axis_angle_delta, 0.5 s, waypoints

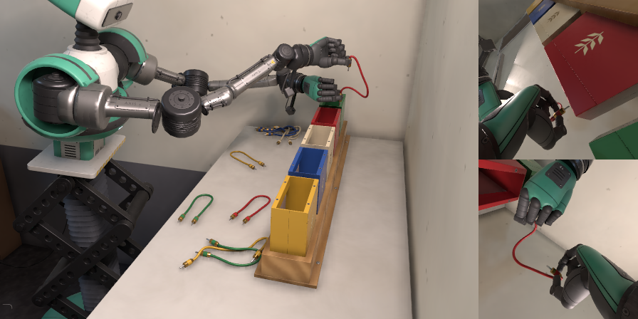R 771 107 354, 99 -10 -3, 10 99 0, 0, tips 19 35 107, 19 55 107, 6 45 63, -10 43 56, -22 42 51. L 770 185 226, 100 -9 -2, 9 100 -4, 0, tips 19 -35 106, 19 -56 107, 7 -45 63, -10 -43 56, -22 -42 51. Base. Camera 560 -1199 641, -8 90 -42, 100 8 -1

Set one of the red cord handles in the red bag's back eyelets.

right position: 0.0 0.0 -0.1; gripper: 0.0; thumb: 0.1 1.3 -0.5; index: 0.3 -1.5 -1.2; middle: 0.0 0.0 0.1; ring: 0.0 0.0 0.0; little: 0.1 -0.1 0.0
left position: 0.0 0.0 -1.4; rotation: 1.00 -0.02 -0.02 2.3; gripper: 0.0; thumb: 0.2 -1.2 -0.6; index: 0.3 1.2 -0.8; middle: 0.0 0.0 0.0; ring: 0.0 0.0 0.0; little: 0.1 0.1 0.1
base: 0.0 0.0 0.0
